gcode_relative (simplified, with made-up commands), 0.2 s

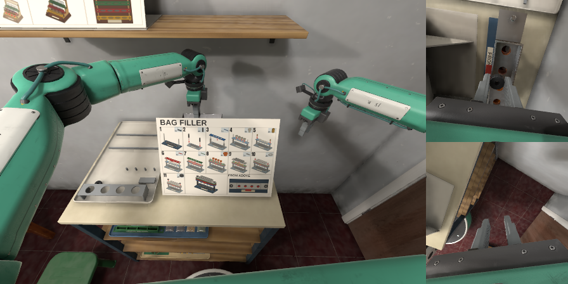R 616 -419 158, 1 0 -100, 53 -85 0, 27. L 719 11 193, 0 0 -100, 99 -15 0, 26. Base. Camera 137 -9 626, 69 -6 -72, -8 -100 0

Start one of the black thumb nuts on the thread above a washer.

T2 G91 G1 X-1.6 Y-48.5 Z0.2 A-0.1 B0.3 C10.7 S0.0
